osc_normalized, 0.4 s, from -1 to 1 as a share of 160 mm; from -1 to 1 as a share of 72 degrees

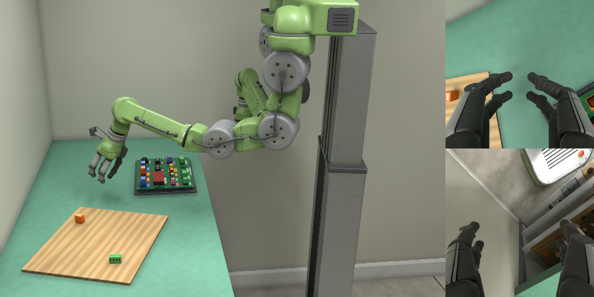R 189 -439 44, 0 0 -100, 50 87 0, 126, tips 18 -74 147, 18 74 147, -18 74 147, -18 -74 147. L 639 40 92, 39 -14 -91, -34 -94 0, 23, tips 18 20 147, 18 -20 147, -18 -20 147, -18 20 147. Base. Camera 182 1585 805, 4 -93 -37, -100 -5 2

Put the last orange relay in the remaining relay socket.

[0.000, 0.002, 0.001, 0.000, 0.000, 0.000, -1.00, 0.000, 0.000, 0.000, 0.000, 0.000, 0.000, 0.000, 0.000, 0.000, 0.000, 0.000, 0.000, 0.170, 0.676, -0.020, 0.000, 0.000, 0.000, 0.63, 0.000, 0.000, 0.000, 0.000, 0.000, 0.000, 0.000, 0.000, 0.000, 0.000, 0.000, 0.000, 0.000, 0.000, 0.000]
